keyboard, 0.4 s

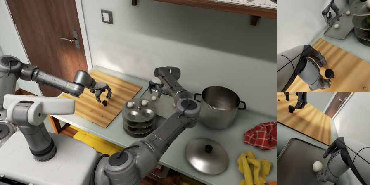R 98 893 1051, 0 100 0, -70 0 71, 30, tips 13 19 134, 16 83 136, 7 47 80, -11 44 71. L -222 881 993, 0 100 0, -72 0 -69, 46, tips 13 -20 134, 26 -81 136, 7 -82 135, -11 -43 72. Base. Camera 1768, 0 64 77, 100 1 0

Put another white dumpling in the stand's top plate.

R> a1 f21 x13 thumb 1 6 0 index 0 -9 0
